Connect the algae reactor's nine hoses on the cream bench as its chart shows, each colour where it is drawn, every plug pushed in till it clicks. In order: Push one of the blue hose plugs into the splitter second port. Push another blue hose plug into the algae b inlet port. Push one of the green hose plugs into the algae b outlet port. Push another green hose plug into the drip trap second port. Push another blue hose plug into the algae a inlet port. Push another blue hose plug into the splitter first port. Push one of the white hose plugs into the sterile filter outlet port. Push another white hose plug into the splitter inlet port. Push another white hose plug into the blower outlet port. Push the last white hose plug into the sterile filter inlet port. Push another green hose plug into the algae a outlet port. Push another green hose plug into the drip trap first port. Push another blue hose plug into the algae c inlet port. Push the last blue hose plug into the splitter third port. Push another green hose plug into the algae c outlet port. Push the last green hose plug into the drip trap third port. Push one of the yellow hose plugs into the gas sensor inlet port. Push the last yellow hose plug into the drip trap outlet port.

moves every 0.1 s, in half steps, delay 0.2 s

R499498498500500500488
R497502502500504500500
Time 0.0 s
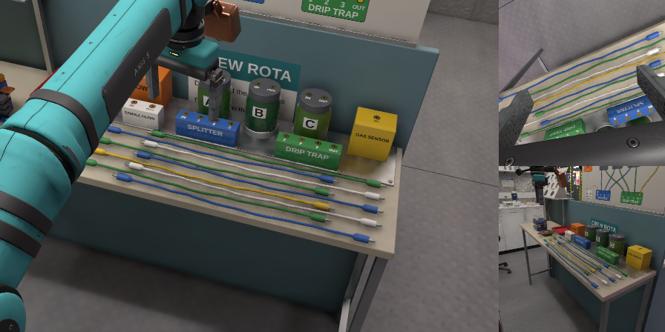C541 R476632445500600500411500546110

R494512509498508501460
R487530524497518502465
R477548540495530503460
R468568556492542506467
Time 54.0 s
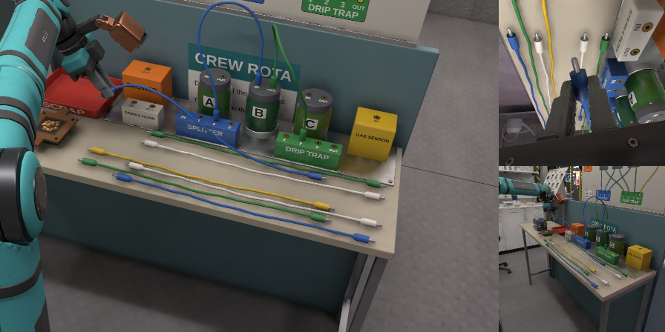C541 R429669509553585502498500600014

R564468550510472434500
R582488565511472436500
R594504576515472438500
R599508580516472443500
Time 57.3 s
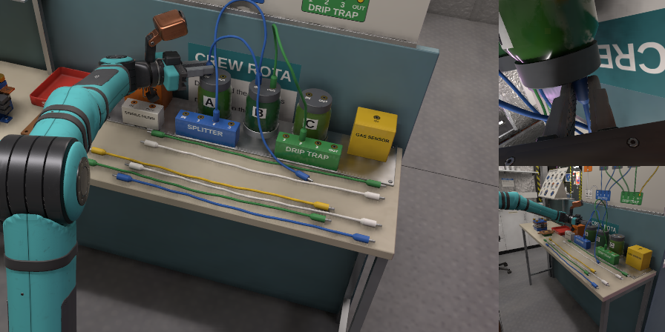C541 R485672545591509541459500591014

hold
hold
R499496498501500502514
R499496498501500502506
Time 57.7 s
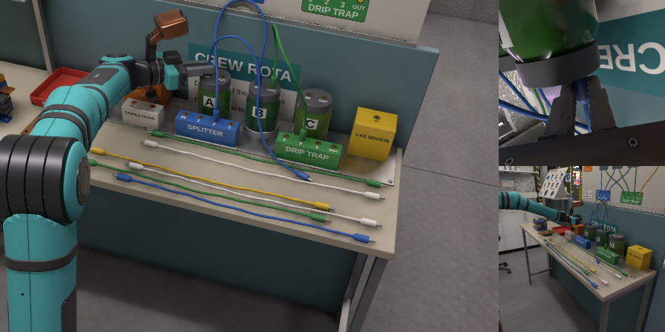C541 R485672545591511541459500591014

hold
hold
R498494494
R490494492
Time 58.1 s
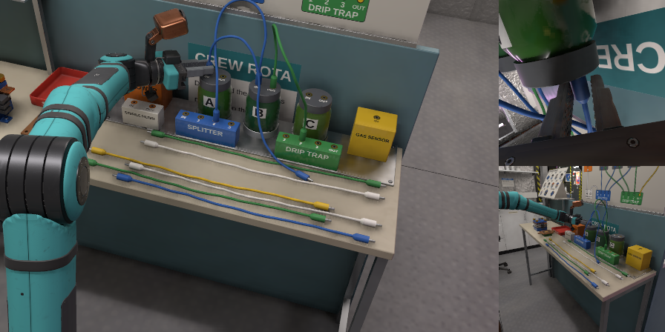C541 R484672546591511541459500591020

R474490484498498501500
R457490474498498504500
R445490456496492508500
R435498438493484517500
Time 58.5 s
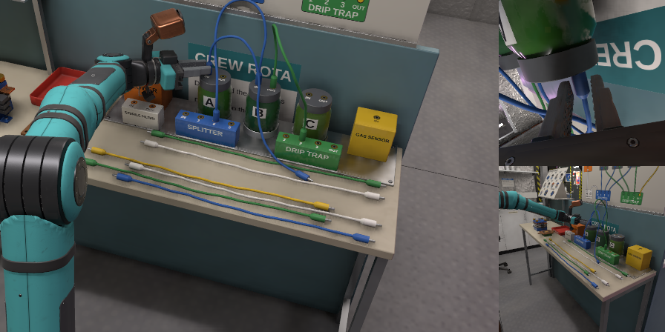C541 R482672544590512541459500591020

R437510420485474527503
R444518405477466538500
R449528399471460542500
R452530397469456543500
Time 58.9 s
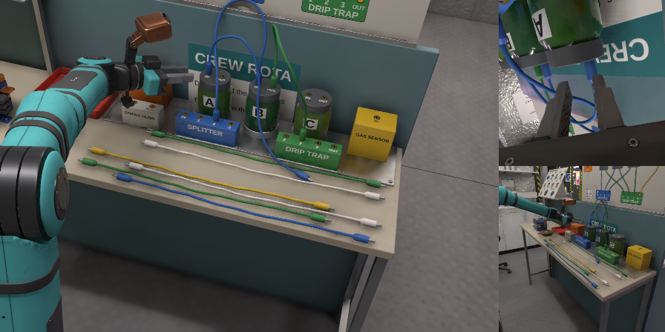C541 R471672533584524549449500586023

R455532397465458541500
R459530402465460537500
R462528410464462532503
R462526417466462528500
